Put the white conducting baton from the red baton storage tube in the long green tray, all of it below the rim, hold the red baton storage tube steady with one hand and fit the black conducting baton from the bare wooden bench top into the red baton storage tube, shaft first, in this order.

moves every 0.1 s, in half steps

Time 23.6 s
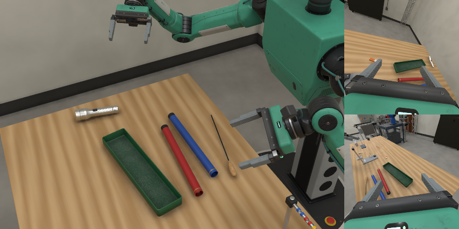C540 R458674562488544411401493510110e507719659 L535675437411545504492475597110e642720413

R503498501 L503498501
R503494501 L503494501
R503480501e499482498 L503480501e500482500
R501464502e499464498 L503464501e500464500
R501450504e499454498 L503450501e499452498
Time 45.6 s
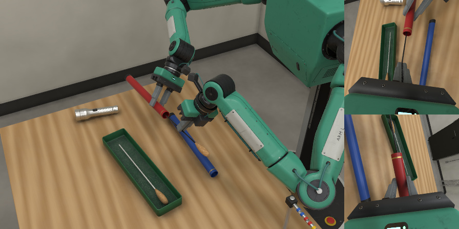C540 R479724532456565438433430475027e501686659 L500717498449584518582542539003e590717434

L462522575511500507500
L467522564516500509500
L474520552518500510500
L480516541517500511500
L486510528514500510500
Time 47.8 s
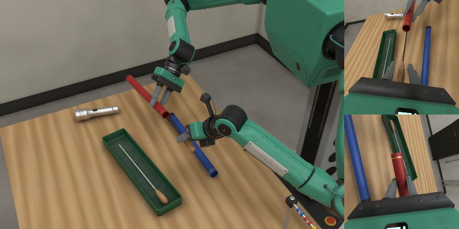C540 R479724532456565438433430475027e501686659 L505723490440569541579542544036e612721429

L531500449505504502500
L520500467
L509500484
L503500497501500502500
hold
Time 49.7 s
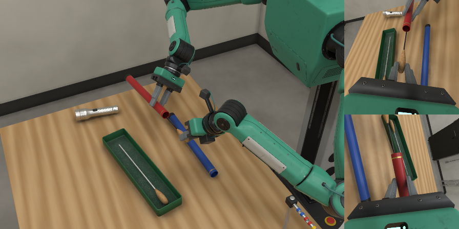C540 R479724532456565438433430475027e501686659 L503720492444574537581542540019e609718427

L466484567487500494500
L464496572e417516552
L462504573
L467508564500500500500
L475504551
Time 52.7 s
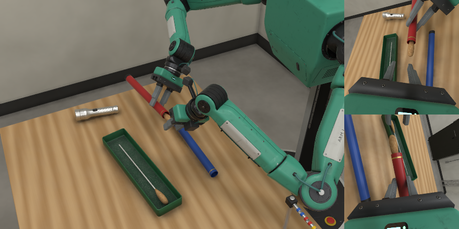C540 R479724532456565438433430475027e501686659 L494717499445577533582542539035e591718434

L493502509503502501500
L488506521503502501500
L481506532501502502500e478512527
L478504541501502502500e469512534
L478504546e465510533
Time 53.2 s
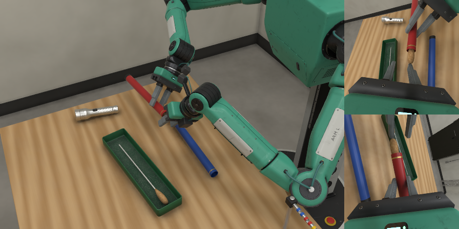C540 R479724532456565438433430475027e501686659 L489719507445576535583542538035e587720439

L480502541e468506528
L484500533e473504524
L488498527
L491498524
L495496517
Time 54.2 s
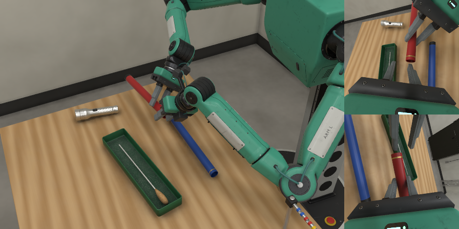C540 R479724532456565437433430475027e501686659 L486719512445576535582542538035e582721444

L525482457
L519486468
L511492483
L506496492
hold
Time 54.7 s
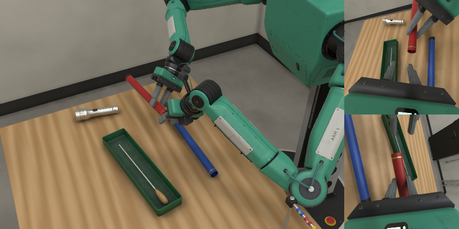C540 R479724532456565438433430475027e501686659 L490716505445576535582542538035e586719438

hold
hold
R510502486502500495500 L513496493
R519506468507502489500e480496456 L526492483500500500505
R528512446513502483500e472496425 L546488463
R537516430516502478500e468498403 L563486449500500500504e561494462
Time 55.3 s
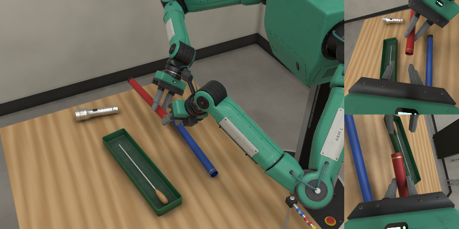C540 R482726526461571441427437473027e498686651 L494715501445576535582542538040e591718435

R547520416519504474500e470500383 L572484439
R551520410522504471500 L578482437500500500505
R551520410521504469500 L581480436
R551520410521504469500 L584480432
R549520415519504470500 L581480436
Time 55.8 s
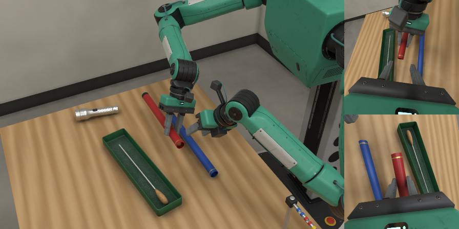C540 R494732502480588457413464466027e493686618 L515711484445576535582542538049e615712421

R547518416520502472500 L578480439
R547516416520502472500 L573482443
R549518415517504471500 L568484447
R541526429515504476500 L552488461
R532538446512502481500 L534492475e548468492
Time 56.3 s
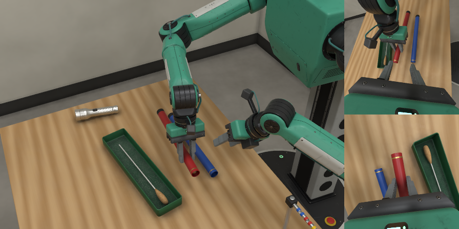C540 R506738480504596473406494465027e499687588 L533706469445576535582542538049e641696411

R518550473507502489500 L516494492
R507558491
R501550502
R501536504
R501522504
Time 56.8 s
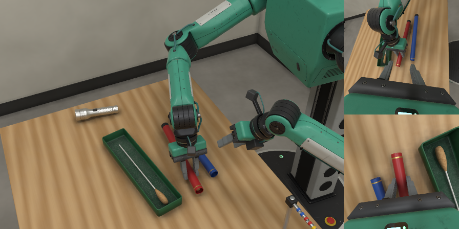C540 R509751476508597476406500466027e504693582 L535706468445576535583542538049e644694411

R501510502500500500517
R503502501
hold
L501498502
R501498502
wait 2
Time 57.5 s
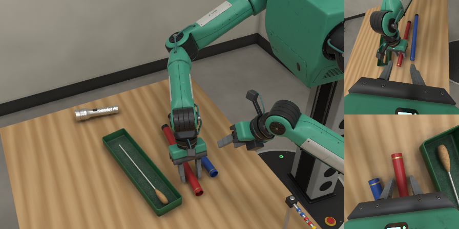C540 R509753476508597476406500466044e504694582 L535706468445576535583542538049e644694411

hold
hold
R501498504
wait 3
R500490506
R499478509
R496460514
R495446523500500500507
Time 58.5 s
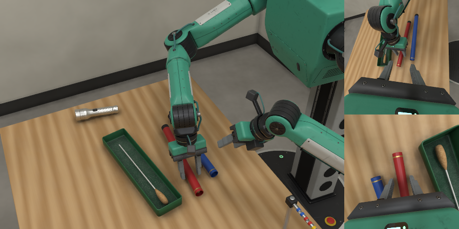C540 R508750477509597476406500466044e503692583 L535706468445576535583542538049e644694411

R497432535
R501426544500500500515
R501426552
R505430556
R504434554
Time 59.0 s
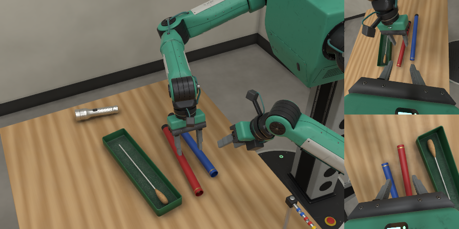C540 R508733487508597476406499466059e496684594 L535706468445576535583542538049e644694411

R503440552
R503452539
R503466527
R503484514
hold
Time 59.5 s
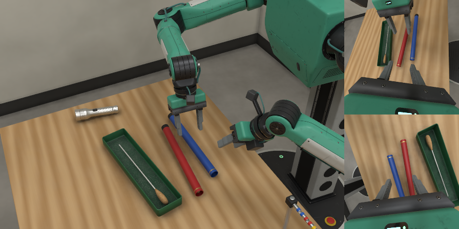C540 R509720497508597476406500466059e493680602 L535706468445576535583542538049e644694411

hold
hold
hold
R501498504
hold
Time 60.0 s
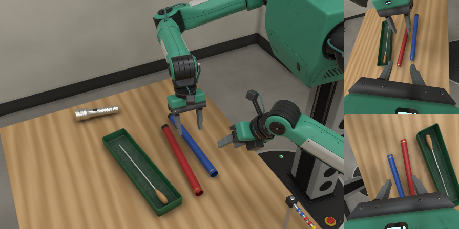C540 R509720497508597476406500466059e493680602 L535706468445576535583542538049e644694411

hold
hold
hold
hold
hold
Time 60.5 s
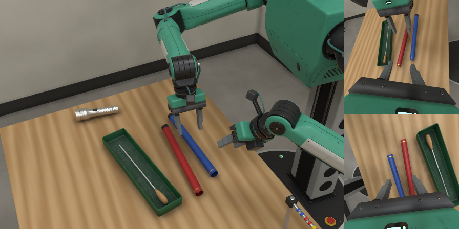C540 R509720497508597476406500466059e493680602 L535706468445576535583542538049e644694411

done
